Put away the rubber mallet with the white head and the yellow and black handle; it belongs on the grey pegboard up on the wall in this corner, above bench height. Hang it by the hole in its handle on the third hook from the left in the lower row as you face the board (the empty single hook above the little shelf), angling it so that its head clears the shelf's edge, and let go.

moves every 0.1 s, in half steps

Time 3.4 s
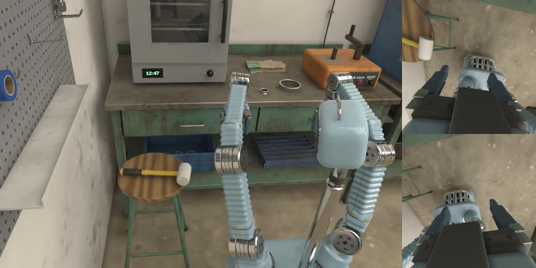C534 R644687545500600500599500512094e664668479 L543687534500600500599500512094e534670466

R500498497 L500498497500500500462
L493500497500494500500
L482504495501486502500
R500496500 L465510493502476503500
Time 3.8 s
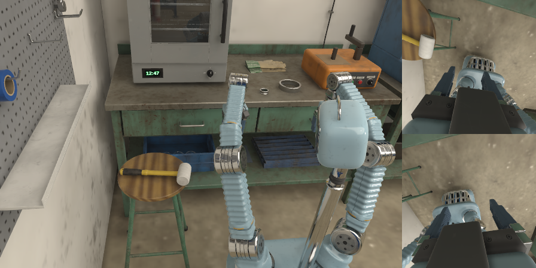C534 R644687545500600500599500512094e664668479 L541688533499600500598501518057e534670465

L451516490503466505500
L438520488503456508500
L429524486503448508500
L424526485503444508500
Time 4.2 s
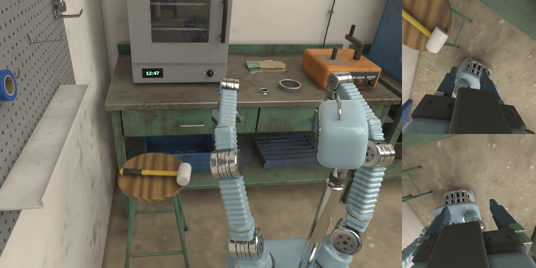C534 R644687546500600500599500512094e664668479 L529693531495600501588504547056e530669459

L421528485505444507500
L418532484506444508500
L417534483506444508500
L415540484506444508500
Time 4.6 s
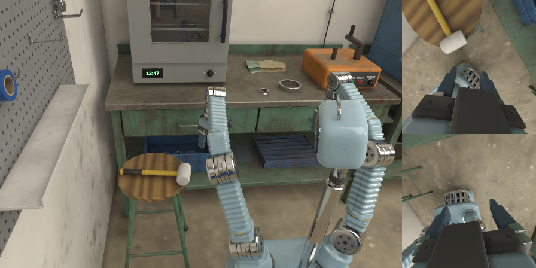C534 R644687546500600500599500512094e664668479 L513700528489599501564506577056e526669453

L411544482509442509500
L409550481510444508500
R500498497 L407552482510444508500
L414552485507450507500
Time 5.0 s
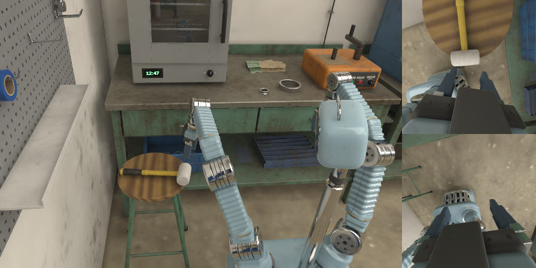C534 R644687545500600500599500512094e664668479 L495711524484599502530503595056e524670448

L425552487507456507500
L441546490506466505500
L455538492505476504500
L475522496504488502500
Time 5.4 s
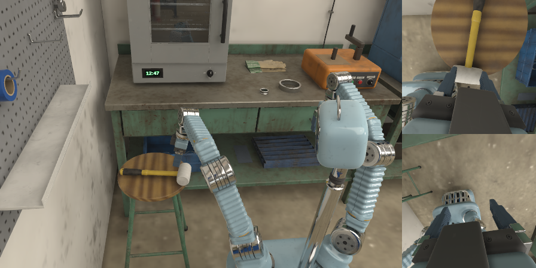C534 R644687545500600500599500512094e664668479 L483720522481598501508501600056e522670447

L490508497501496502500
hold
L502496499
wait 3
L502494499
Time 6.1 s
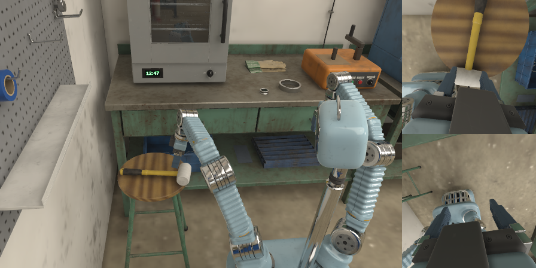C534 R644687545500600500599500512094e664668479 L483721522480598501508500600056e522670447

hold
L502494499
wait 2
L502498499
L499512498
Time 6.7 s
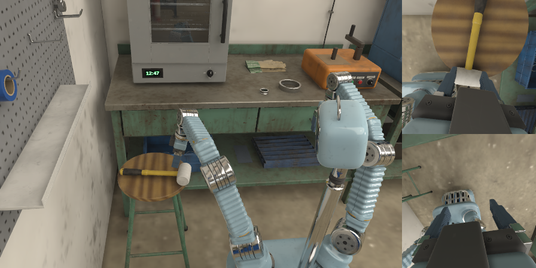C534 R644687545500600500599500512094e664668479 L483720522480598501508500600056e522670447

L494526499
L488544501
L487554502503500500500
L487560502
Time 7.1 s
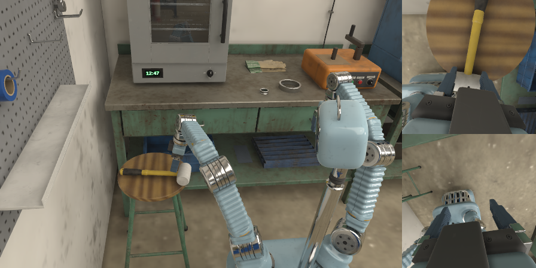C534 R644687545500600500599500512094e664668479 L481728523480598501508500600056e522671447

L488558501
L493548500
L493538500
L494522499
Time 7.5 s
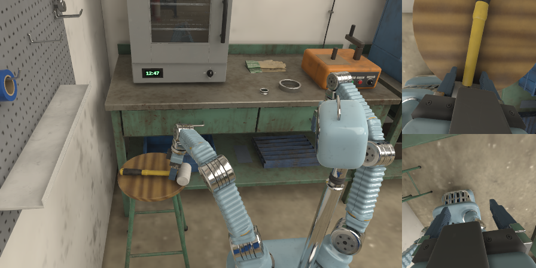C534 R644687545500600500599500512094e664668479 L479739523480598502508499600056e521671449

L496514498
hold
hold
hold
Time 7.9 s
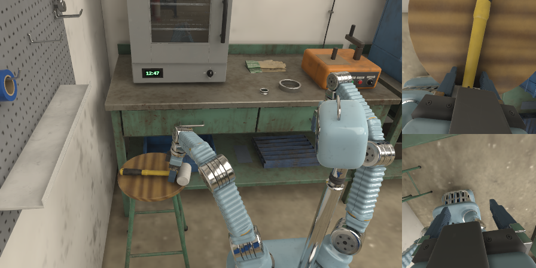C534 R644687545500600500599500512094e664668479 L478741523480598502508499600056e521671449

L502496499500500500460
L502496499500500500460
L502496499500500500460
L502496499500500500461
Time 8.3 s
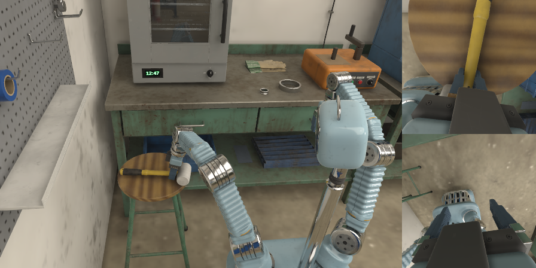C534 R644687545500600500599500512094e664668479 L478741523480598502508499600023e521671449

hold
hold
L502490499
L502480499
L502460499
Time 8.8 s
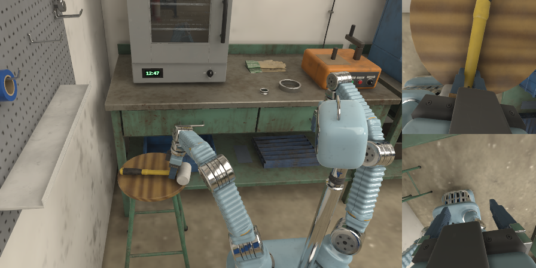C534 R644687545500600500599500512094e664668479 L478740523480598502508500600022e521671449

L502440499
L502430499
L502430499
L502450499
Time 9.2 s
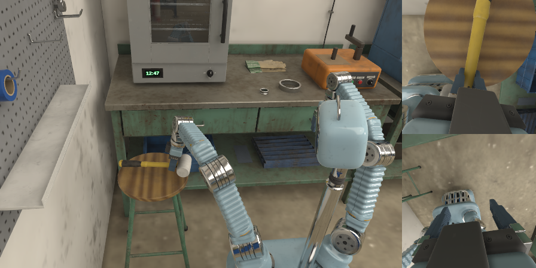C534 R644687545500600500599500512094e664668479 L478728523480598502508499600022e522671448

L502472499
hold
hold
hold
L501478494510502500500
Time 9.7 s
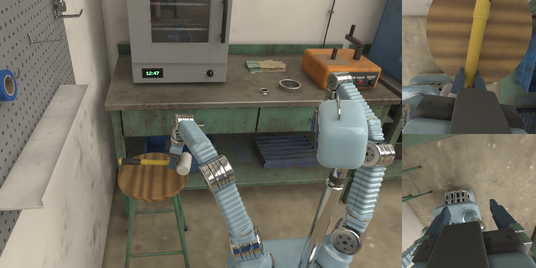C534 R644687545500600500599500512094e664668479 L478726523480598502508499600022e522671448

L502460489523504501500
L503438483539508500500
L505426479546510499500
L504410475556510500500
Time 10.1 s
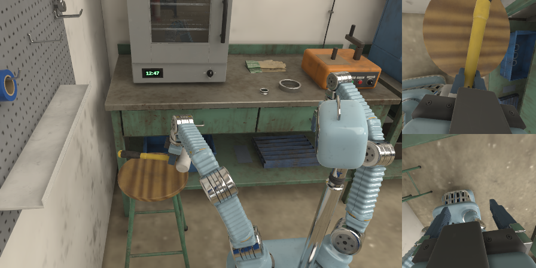C534 R644687545500600500599500512094e664668479 L479715520480594528513474596022e522671434

L505400472560512499500e496528376
L506398471563514499500e492540378
L505396469563514499500e489548388
L506394467564512501500e489554395
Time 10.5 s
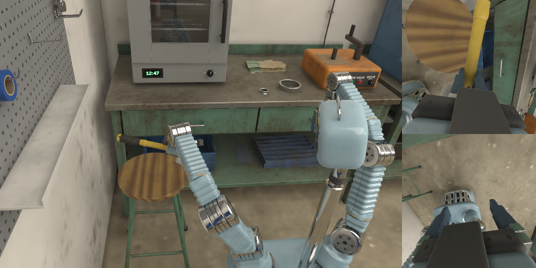C534 R644687545500600500599500512094e664668479 L480696514484574566521438575022e522678410

L506390467563512499500e483560407
L507390465563512499500
L507390465563514499500
L508390463564514501500
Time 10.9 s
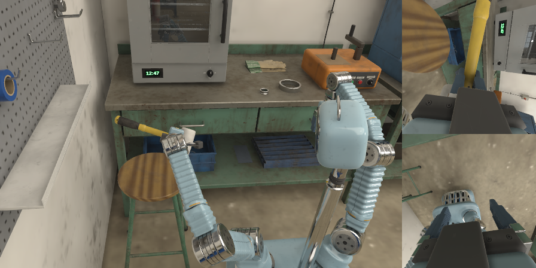C534 R644687545500600500599500512094e664668479 L481675508490540591527413541022e518690394

L508388460566514500500
L507388458565512498500
L507388458563512499500e446578475
L509390457564512501500e438578488
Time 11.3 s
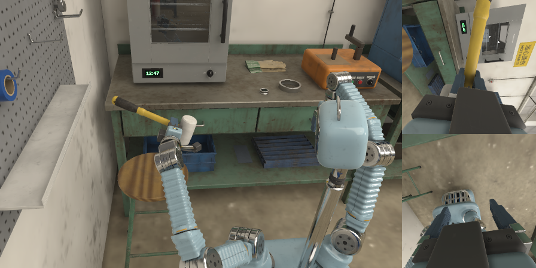C534 R644687545500600500599500512094e664668479 L482654500498498600529404498022e510704385

L509390454564514501500
L510388451564514501500
L509388450563514499500
L508388448563514499500
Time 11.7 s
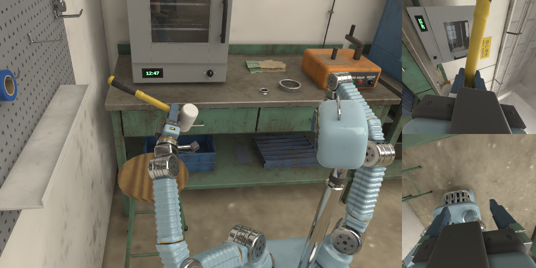C534 R644687545500600500599500512094e664668479 L483633490507457590528414457022e497717387

L508388445566514500500
L507388444566514500500
L507386441565514498500
L505384438563514499500
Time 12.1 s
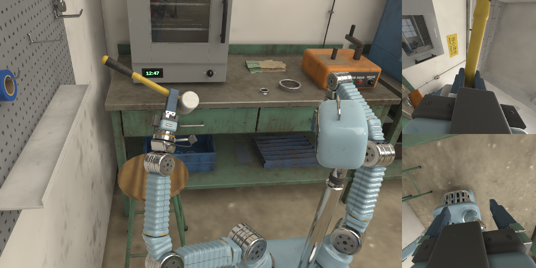C534 R644687545500600500599500512094e664668479 L484612480515423562523441422022e483726402

L504384436564512501500
L494384433564512501500
L484384433563514499500
L470400440553512499500
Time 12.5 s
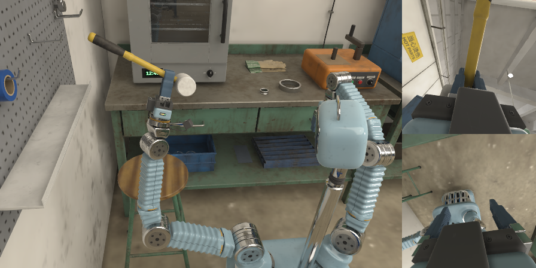C534 R644687545500600500599500512094e664668479 L482590467520405524516479404022e472725434

L460420450543510499500
L456442462532506500500
L463458475522504499500
L473472482512502499500
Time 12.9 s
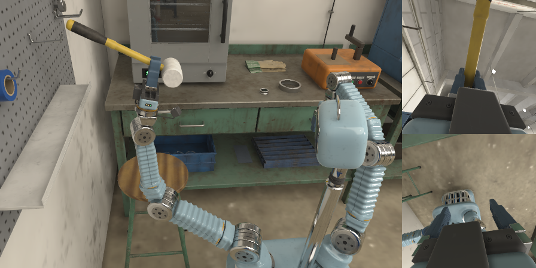C534 R644687545500600500599500512094e664668479 L473580460520402505512498401022e476716457

L484480487507502500500
L493486490
hold
L503494498
hold
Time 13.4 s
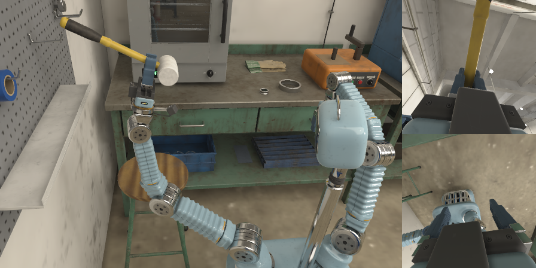C534 R644687545500600500599500512094e664668479 L471579459520402502512500401022e478713460

hold
hold
hold
L505494497
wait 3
L502496496
L499500498
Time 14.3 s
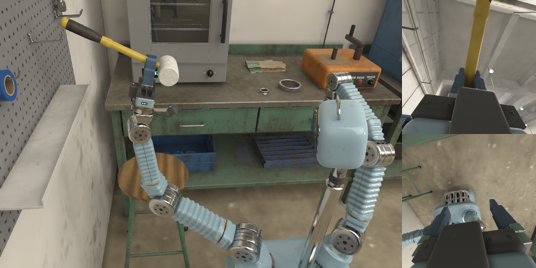C534 R644687545500600500599500512094e664668479 L471579459521402503512500401022e478713459

L496502498
L494504499
L496502498
L496504498
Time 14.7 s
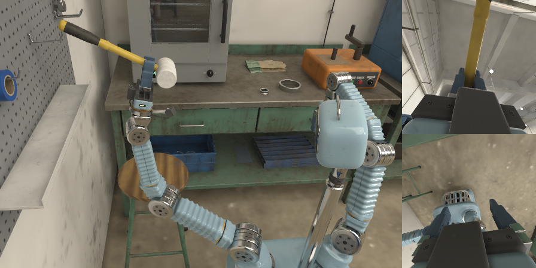C534 R644687545500600500599500512094e664668479 L470581459520402503512500401022e477715460

L498504497
L498504497
L498504497
L498506497
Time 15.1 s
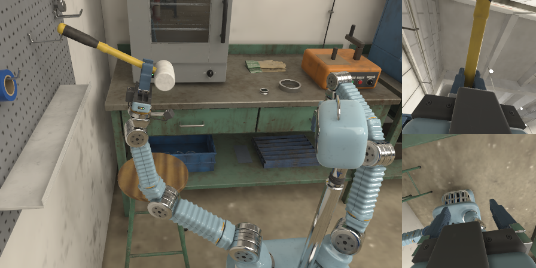C534 R644687545500600500599500512094e664668479 L469583459520402503512500401022e476717460

L498506497
L498504497
L496504498
L496506498
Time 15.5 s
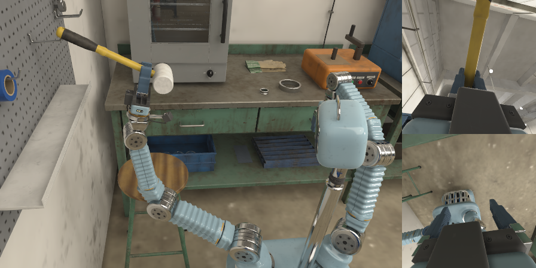C534 R644687545500600500599500512094e664668479 L468585459521402502512500401022e475719459

L497506500
L499504498
L500502497
L499500496
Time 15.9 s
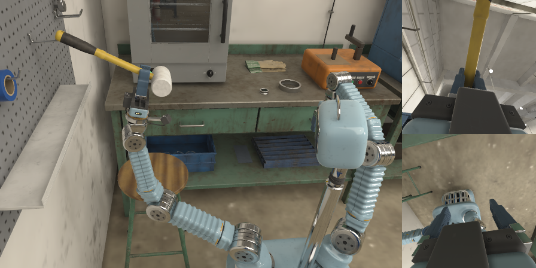C534 R644687545500600500599500512094e664668479 L467587459521402502512500401022e475721460

L500498497
hold
hold
hold
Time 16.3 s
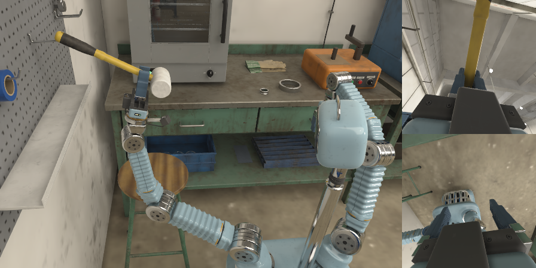C534 R644687545500600500599500512094e664668479 L466588459521402503512500401022e475722460

L498502497500500503500e502504510
L493512497500500507500e501506512
L486522498499500513500
L485526496499500516500
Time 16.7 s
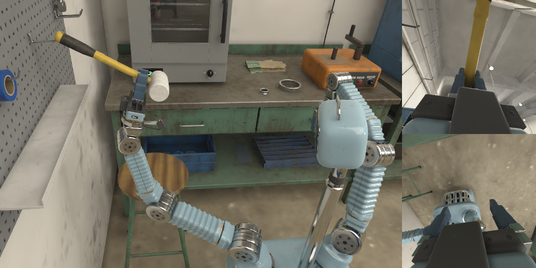C534 R644687545500600500599500512094e664668479 L465591459526403503512500401023e474723461

L482528495498500518500
L482526495500500517500
L485522496499500516500
L488516496499500513500
